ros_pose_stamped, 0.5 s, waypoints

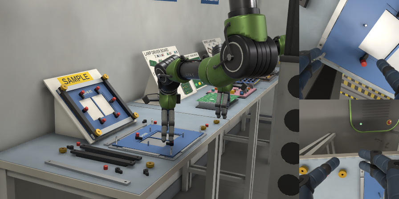R 184 -252 82, 0 0 -100, -4 100 0, 32, tips 0 -25 145, 12 24 146, -12 24 146. L 295 35 63, 0 0 -100, 46 -89 0, 95, tips 0 57 146, 12 -55 147, -12 -56 147. Base. Camera -227 1228 468, 43 -88 -22, -89 -45 3
right_pose: {position: {x: 0.1838, y: -0.2517, z: 0.0818}, orientation: {x: -0.020, y: 1.000, z: 0.001, w: 0.002}}
right_gripper: {position: 0.0321}
right_thumb: {thumb_x: 0.0000, thumb_y: -0.0252, thumb_z: 0.1451}
right_index: {index_x: 0.0115, index_y: 0.0240, index_z: 0.1464}
right_middle: {middle_x: -0.0115, middle_y: 0.0240, middle_z: 0.1464}
left_pose: {position: {x: 0.2947, y: 0.0345, z: 0.0634}, orientation: {x: 0.972, y: 0.235, z: 0.000, w: 0.001}}
left_gripper: {position: 0.0953}
left_thumb: {thumb_x: 0.0000, thumb_y: 0.0570, thumb_z: 0.1458}
left_index: {index_x: 0.0115, index_y: -0.0552, index_z: 0.1467}
left_middle: {middle_x: -0.0115, middle_y: -0.0557, middle_z: 0.1468}
base: {forward: 0.0000, left: 0.0000, turn_left: 0.000}

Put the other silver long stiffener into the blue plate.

right_pose: {position: {x: 0.1840, y: -0.2516, z: 0.0817}, orientation: {x: -0.020, y: 1.000, z: 0.002, w: 0.002}}
right_gripper: {position: 0.0324}
right_thumb: {thumb_x: 0.0000, thumb_y: -0.0249, thumb_z: 0.1455}
right_index: {index_x: 0.0115, index_y: 0.0244, index_z: 0.1466}
right_middle: {middle_x: -0.0115, middle_y: 0.0239, middle_z: 0.1465}
left_pose: {position: {x: 0.3311, y: 0.1152, z: 0.0543}, orientation: {x: 0.986, y: 0.167, z: 0.000, w: -0.004}}
left_gripper: {position: 0.0519}
left_thumb: {thumb_x: 0.0000, thumb_y: 0.0341, thumb_z: 0.1321}
left_index: {index_x: 0.0115, index_y: -0.0311, index_z: 0.1315}
left_middle: {middle_x: -0.0115, middle_y: -0.0322, middle_z: 0.1325}
